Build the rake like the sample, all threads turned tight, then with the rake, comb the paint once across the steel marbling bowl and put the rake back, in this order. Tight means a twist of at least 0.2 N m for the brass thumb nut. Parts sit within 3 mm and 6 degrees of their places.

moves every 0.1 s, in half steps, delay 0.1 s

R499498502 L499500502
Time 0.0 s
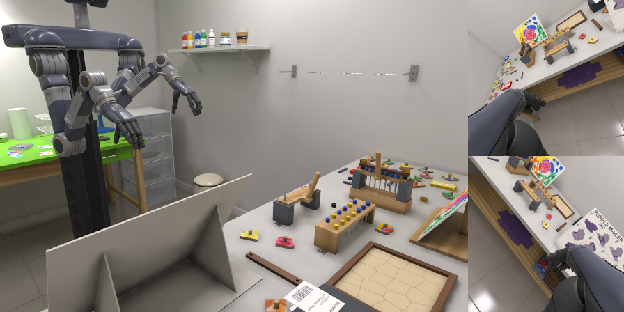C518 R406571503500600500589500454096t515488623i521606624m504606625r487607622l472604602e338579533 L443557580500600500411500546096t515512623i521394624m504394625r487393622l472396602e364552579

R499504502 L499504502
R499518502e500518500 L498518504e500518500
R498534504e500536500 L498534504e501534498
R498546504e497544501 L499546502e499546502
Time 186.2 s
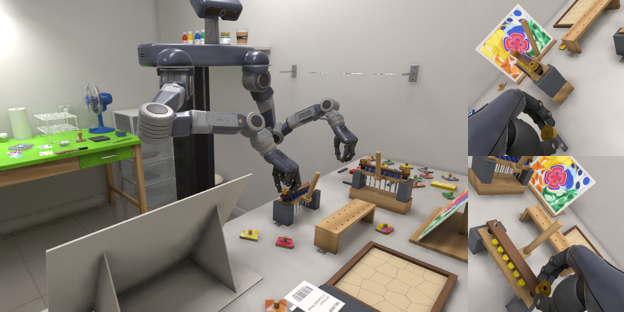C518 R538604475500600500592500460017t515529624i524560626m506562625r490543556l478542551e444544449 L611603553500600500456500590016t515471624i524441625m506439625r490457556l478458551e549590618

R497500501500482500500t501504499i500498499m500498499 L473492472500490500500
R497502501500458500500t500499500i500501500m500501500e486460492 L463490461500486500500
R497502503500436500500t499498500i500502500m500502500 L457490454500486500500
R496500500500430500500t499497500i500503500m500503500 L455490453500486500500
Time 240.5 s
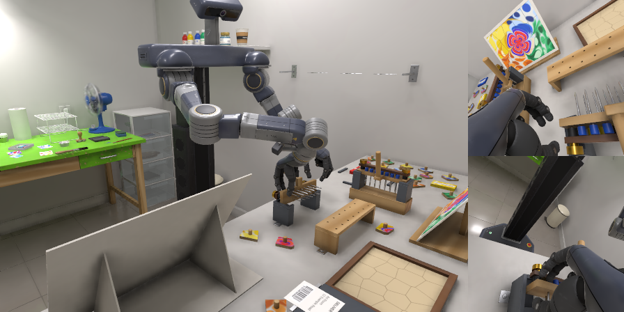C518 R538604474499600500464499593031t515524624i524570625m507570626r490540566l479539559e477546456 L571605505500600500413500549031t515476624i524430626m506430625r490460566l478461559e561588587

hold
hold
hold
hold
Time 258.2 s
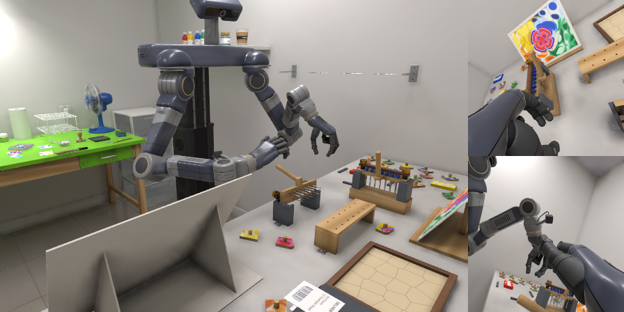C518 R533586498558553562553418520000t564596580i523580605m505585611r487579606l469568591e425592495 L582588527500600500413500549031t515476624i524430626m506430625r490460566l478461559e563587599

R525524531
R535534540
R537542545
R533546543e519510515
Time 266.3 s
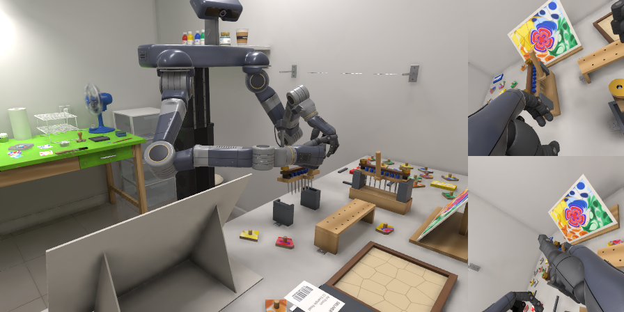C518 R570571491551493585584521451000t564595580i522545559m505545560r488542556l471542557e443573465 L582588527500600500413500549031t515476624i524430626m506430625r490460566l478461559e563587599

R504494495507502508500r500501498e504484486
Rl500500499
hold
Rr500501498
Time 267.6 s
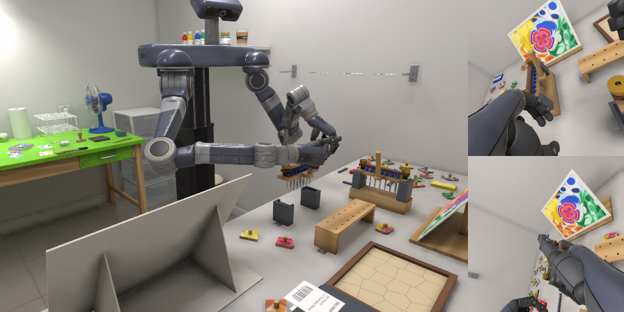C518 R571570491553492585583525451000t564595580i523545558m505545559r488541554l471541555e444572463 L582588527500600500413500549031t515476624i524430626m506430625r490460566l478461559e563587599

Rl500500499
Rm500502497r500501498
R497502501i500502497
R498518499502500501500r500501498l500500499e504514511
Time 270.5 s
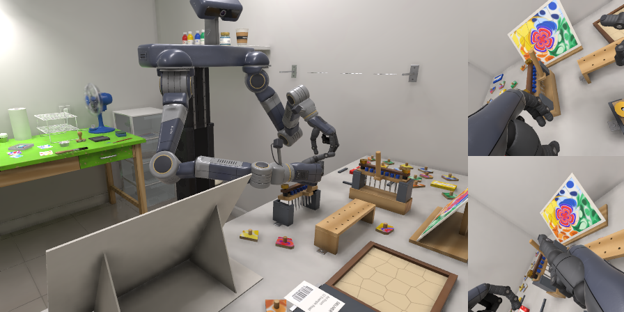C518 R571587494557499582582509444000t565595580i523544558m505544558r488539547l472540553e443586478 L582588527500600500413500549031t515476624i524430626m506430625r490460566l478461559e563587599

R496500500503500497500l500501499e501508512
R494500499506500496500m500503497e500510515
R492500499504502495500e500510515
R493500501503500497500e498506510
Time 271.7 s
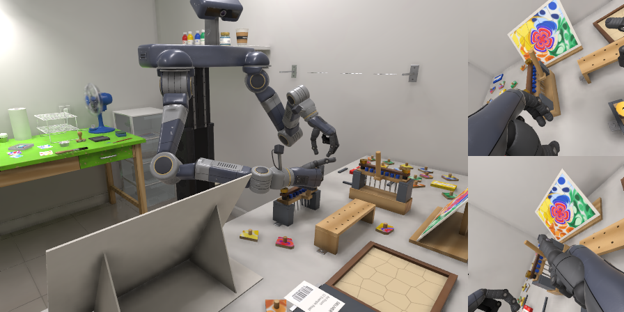C518 R571590491557492582581520445000t565595580i523544558m505544558r488540546l472540553e444585478 L582588527500600500413500549031t515476624i524430626m506430625r490460566l478461559e563587599

R504506495e509492489
R501500498e505496494
Re504496495
hold
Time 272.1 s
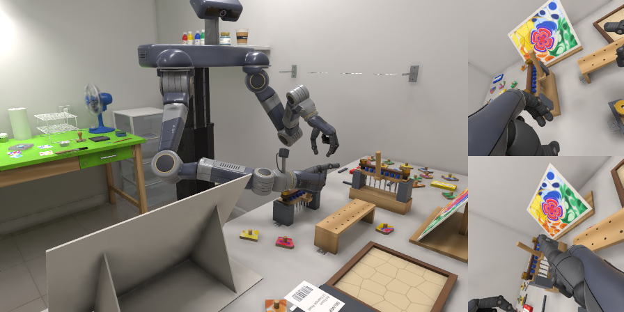C518 R572592490558490581580525446000t565595580i523544558m505544558r488540546l472540553e445585477 L582588527500600500413500549031t515476624i524430626m506430625r490460566l478461559e563587599

hold
R497498501501500503500i500502497m500502497r499501498
R497500501502500501500i500501502m500501502r500499504l500500503
R499500502500500500500i499504523m500504525r501499526l500505520
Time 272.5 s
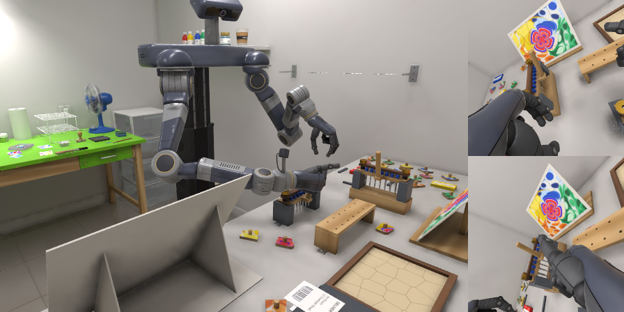C518 R572592490558490581580526446000t565595580i523544558m505543558r488540546l472540553e445585477 L582588527500600500413500549031t515476624i524430626m506430625r490460566l478461559e563587599

R499500502i500526543m500528548r500516549l498522535
Ri501535541m500540547r499536552l497528532
Ri501531523r498536533l497524518
Rm500519507r499527512
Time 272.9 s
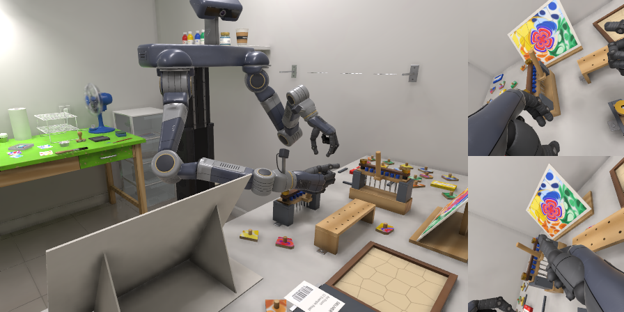C518 R572592490558490581580526446000t565595580i523574603m505578610r487566603l469564590e445585477 L582588527500600500413500549031t515476624i524430626m506430625r490460566l478461559e563587599

Ri500507501m500506501r499512503l499504501
hold
R497500492t499501500
R493504473m500501500
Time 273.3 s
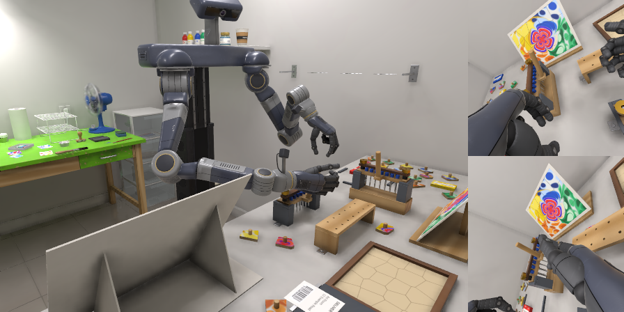C518 R572592490558490581580526446000t565595580i523580604m505583611r487578606l468568591e445584477 L582588527500600500413500549031t515476624i524430626m506430625r490460566l478461559e563587599

R488506453
R485506441e502490486
R479486440e494482475
R472456446t501499500e481474469
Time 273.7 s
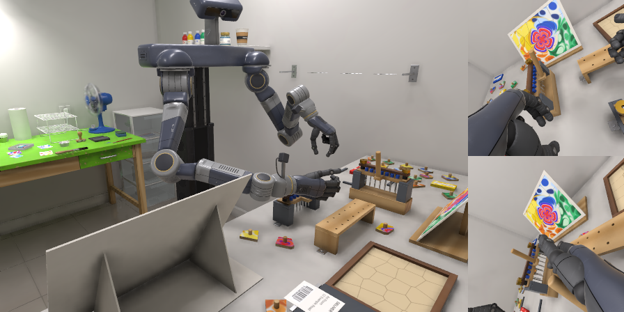C518 R569592477558490581580526446000t564596580i523581604m505584611r486578606l468568591e444582474 L582588527500600500413500548031t515476624i524430626m506430625r490460566l478461559e563587599

R465430456e469466466
R464414468e464460464
R465410475e466458465
R467414476e468458468
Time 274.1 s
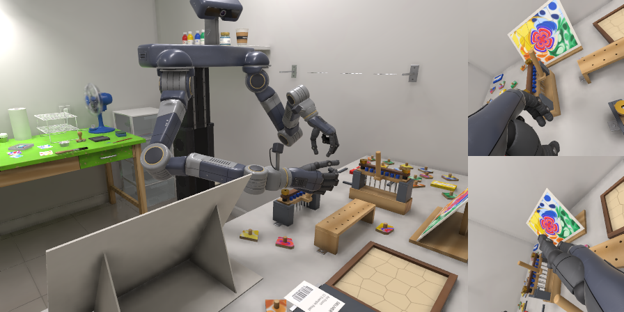C518 R562575469558490581580526446000t565595580i523581604m505584611r486578606l468568591e436574466 L582588527500600500413500549031t515476624i524430626m506430625r490460566l478461559e563587599

R474428480e477462474
R480444486e484470482
R488466492e492482490
R494486499
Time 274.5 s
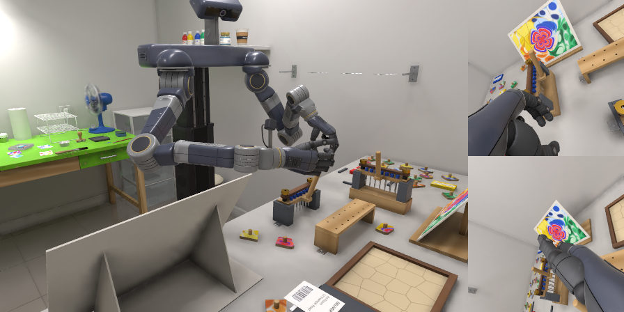C518 R558564466558490581580526446000t565595580i523581604m505584611r486578606l468568591e432567462 L582588527500600500413500549031t515476624i524430626m506430625r490460566l478461559e563587599

R497496501
hold
hold
Rt503497502i500501503
Rt512476516i500506513m500503504r500495498l500499499
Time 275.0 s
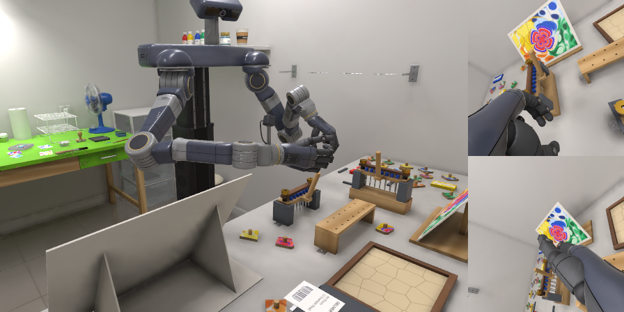C518 R557563465558490581580526446000t566593581i523582607m505584611r486578606l468568591e432567462 L582588527500600500413500549031t515476624i524430626m506430625r490460566l478461559e563587599

Rt504444535i500516519m500509509r501480492l501493497
Rt474418541i501521515m501514511r503467476l506478486
Rt446418528i501516506m501518510r503470466l509474475
Rt451449511r503483471l512482474
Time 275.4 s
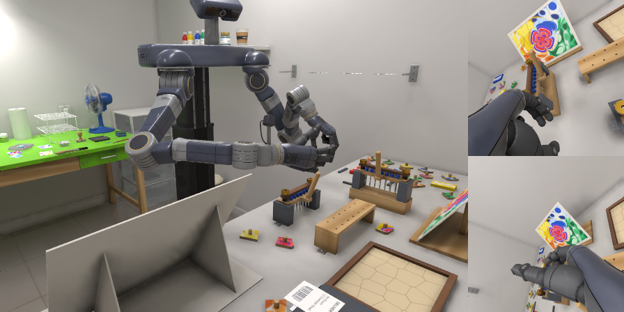C518 R557563465558490581580526446071t549516625i524604624m506600623r489546583l472546577e432567462 L582588527500600500413500549031t515476624i524430626m506430625r490460566l478461559e563587599

Rt471471499i500502500l507492485
Rr500498494l502498494
Rt494493498l501499497
Rt495498499
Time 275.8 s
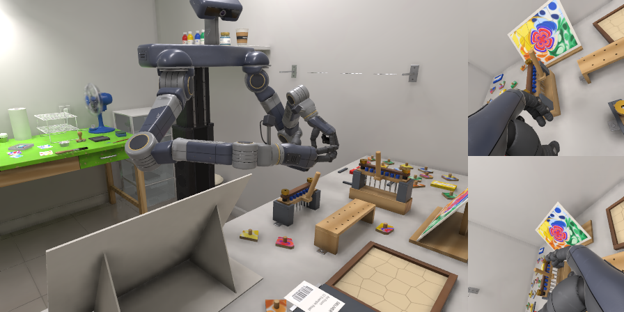C518 R557563465558490581580526446096t518488623i524606624m506606626r490540567l479539561e432567462 L582588527500600500413500549031t515476624i524430626m506430625r490460566l478461559e563587599

R498500504497500501500t496511501i500491501m500493500 L495500498t500504500i500496499m500496500
R497502503492498503500t498517501i500485501m500488500l500500499 L487500485i500496499
R492502503485494504500t499515501i500486501m500489500 L479502469i500497500
R489506504478492505500t500512500i500489500m500489500 L470504454
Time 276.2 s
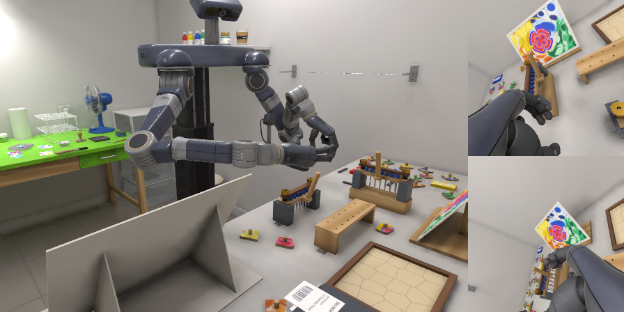C518 R556564466556498583581524446074t515504624i524591626m506595626r490540566l478539560e431565461 L579589522500600500413500548038t515480624i524426625m506427625r490460566l478461559e564587596

R489508506473492507500t500514500i500489500m500488500 L461506441
R488508508470492508500t500514500i500489500m500488500 L454508431e517484438
R488508508469490510500t500511500i500489500m500488500 L453508430e514480434
R488508508469490510500t500503500i500495500m500488500 L457506435499502502500
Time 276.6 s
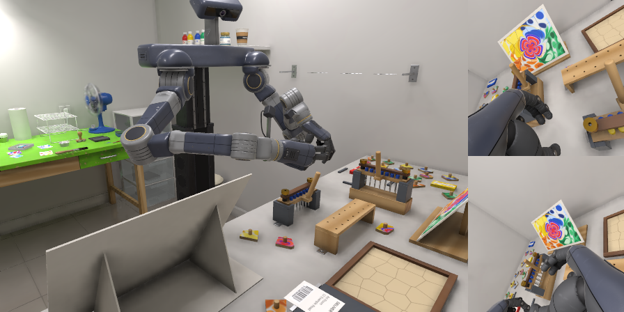C518 R554567467549521585583517447045t515519624i524577626m506580626r490540566l478539560e430559457 L569591507500600501413500549038t515480624i524427625m506427625r490460566l478461559e568583583

R489508510467490509500t500502500i500495500m500495500 L465510447
R489510510467490509500t500499500i500498500e500456480 L477520468
R489508510467490509500t500509499i500493499m500497499r500501498l500500499e502454481 L489524486498500499500
R489508510467490509500t500501500i500498500m500498500r500501500l501500500e503456484
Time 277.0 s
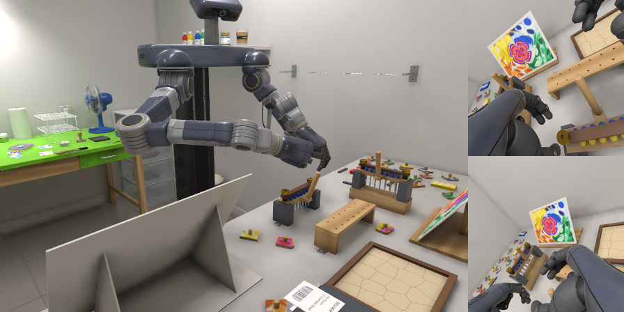C518 R551570468542541581586511450039t515520624i524573625m506575625r490540566l478539560e430549453 L565594500500600500413500549038t515480624i524427625m506427625r490460566l478461559e566583576

R488508512467488509500t500508498i500495499m500494498r500500499l501500499e505456485 L499502502
R488510512467490509500t500497500i500502500m501500500r500500501l501500500e507452485
R489510510469490510500m500501500
R489510510469490510500m500502501
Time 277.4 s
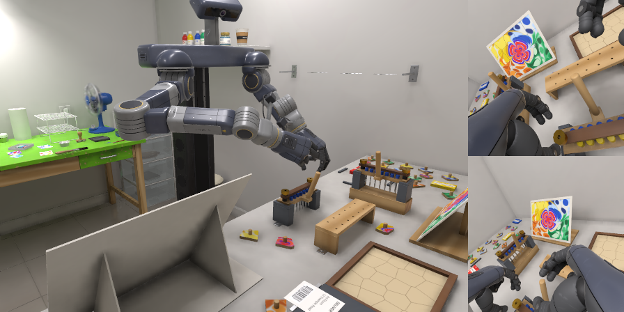C518 R548573469531565570589506455036t515522624i524573625m506573625r490540566l479539559e430539450 L565595500500600500413500549038t515480624i524427625m506427625r490460566l478461559e566583577

R488510512467490509500
R488510512467490509500
R490510513467490509500
R490510513467490509500e516442494
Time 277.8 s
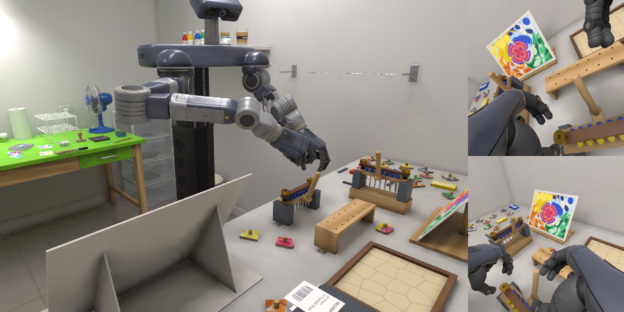C518 R545577471521582553592501461038t515521624i524573625m506573625r490540566l479539559e432528448 L565595500500600500413500549038t515480624i524427625m506427625r490460566l478461559e566583577

R488510512469490510500e521438496
R488512512469490510500
R489514515467490509500
R489514515467490509500
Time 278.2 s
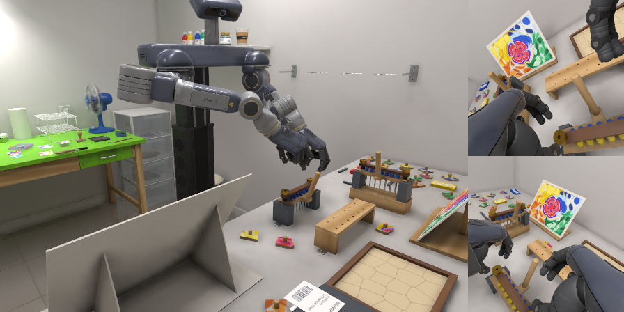C518 R542580473511594533595500469038t515521624i524573625m506573625r490540566l479539559e436515448 L565595500500600500413500549038t515480624i524427625m506427625r490460566l478461559e566583577

R489516515467490509500
R487520514467490509500e530476502
R488528512469490510500e529500498
R488536512472490509500
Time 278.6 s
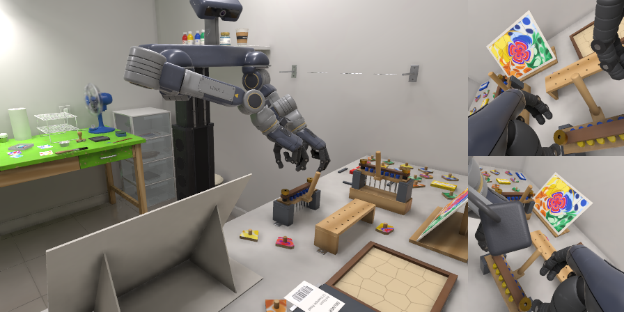C518 R540585474503599513597500475038t515521624i524573625m506573625r490540566l479539559e442509448 L565595500500600500413500549038t515480624i524427625m506427625r490460566l478461559e566583577

R491544511474492508500
R494546508483496503500
R498536505493498501500
R497518501
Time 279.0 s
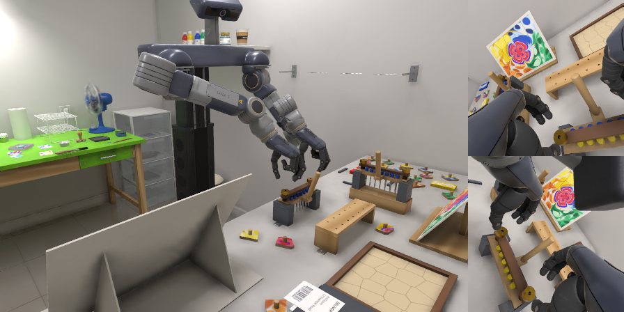C518 R539594475500600500598500479038t515521624i524573625m506573625r490540566l479539559e447514447 L565595500500600500413500549038t515480624i524427625m506427625r490460566l478461559e566583577

hold
hold
hold
R498500504499480502500t500502500m500499500e506470505 Lt500499500i500501500m500501500
R498500505499460502500t500507499i500498500m500497499r500500498l500500499e513448510 L498500504t500494499i499503499m500503499r500500499l501500499
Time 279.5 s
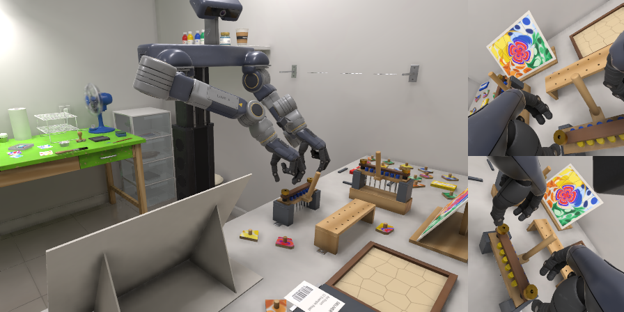C518 R538595475499600500598501481038t515521624i524573625m506573625r490540566l479539559e447512448 L565595500500600500413500549038t515480624i524427625m506427625r490460566l478461559e566583577

R498500505500454500500t500502500i500499500m500499500r500499500l500500501 Lt500498500i500501500m500501500r500500499l501500500
R498498504501454498500t500499500r500500501 Lt500493499i500503499m500503499r500500498l500500499
R499500502499454497500r500500501l500500501e479538493 L497500503t500502501i500499501m500499501r500500501l500500501
R501500503498448499500e465598484 L497500501r500500501
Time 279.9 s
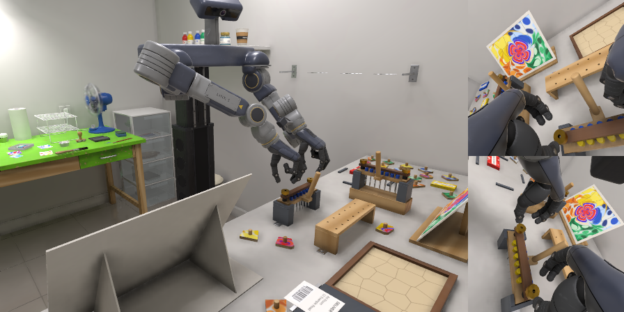C518 R538595475499600500599501515034t515523624i524572625m506572625r490540566l479539560e446509448 L565595500500600500413500549031t515475623i524429625m506429624r490460565l479461559e566583577

R498502504500442500500e472630489 L497502501
R498500504500440500500e487624499
R498502504500434500500e512612508 L499502502
R499504502500416500500 L501504503
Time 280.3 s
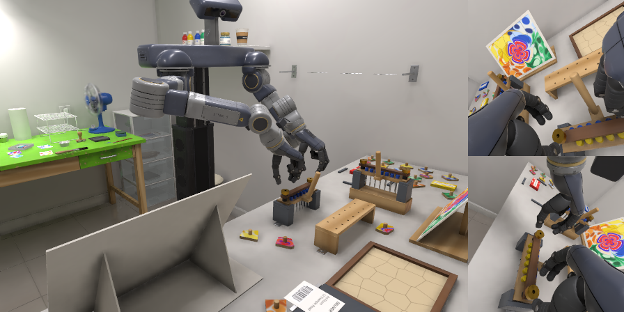C518 R538595475500600500580500560035t515522624i524572625m506572625r490540566l479539560e443535447 L565595500500600500413500549035t515478624i524427626m506428625r490460566l479461560e566583577

R498508504499398502500 L501508503
R498510504498388499500 L501510503
R498512504498386499500e612494515 L499510502
R498512504500384500500e619476523 L498512504
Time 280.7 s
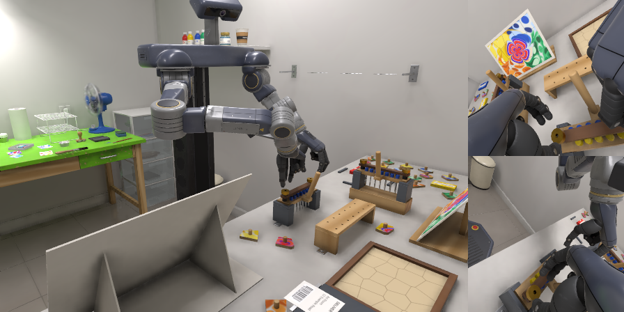C518 R538597475501600500523500597035t515522624i524572625m506572625r490540566l479539560e462541450 L565597500500600500413500549035t515478624i524427626m506428625r490460566l479461560e565584578

R499510502499396502500e609474530 L498510504
R499504502497438501500e567484522 L499506502
R497500501498478499500
hold
